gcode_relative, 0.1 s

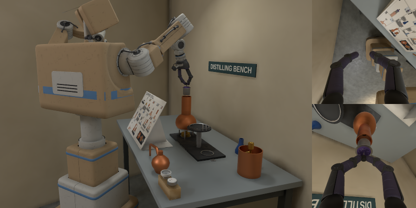R 540 -261 353, 33 -10 -94, 30 96 0, 9, tips 0 -14 146, 0 12 146. L 406 279 351, 0 0 -100, 0 -100 0, 26, tips 0 22 146, 0 -21 147. Base. Camera -797 -835 525, 84 50 -21, 51 -86 -1

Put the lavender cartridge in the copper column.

T1 G91 G1 X0.1 Y-0.1 Z-2.8 A0.0 B0.0 C0.0 S0.0
T2 G91 G1 X0.0 Y0.0 Z0.0 A0.0 B0.0 C0.0 S26.2
